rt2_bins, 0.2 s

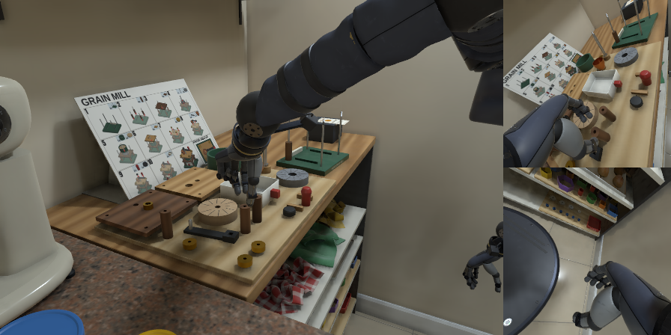R 96 -290 488, -37 0 -93, 93 0 -37, 60, tips 15 9 125, 21 84 126, 4 85 125, -12 85 122, -28 87 109. L 363 531 1000, 5 -2 -100, -94 34 -6, 36, tips 15 -21 124, 24 -72 125, 7 -72 125, -10 -40 66, -21 -40 59. Camera -155 956 1308, 71 -61 -35, -65 -76 -1

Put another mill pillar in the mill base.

0 128 128 128 128 128 128 95 128 128 128 128 128 128 128 128 128 128 128 128 128 128 128 128 128 128 128 129 128 159 128 128 128 128 128 128 128 128 128 128 128 128 128 128 128
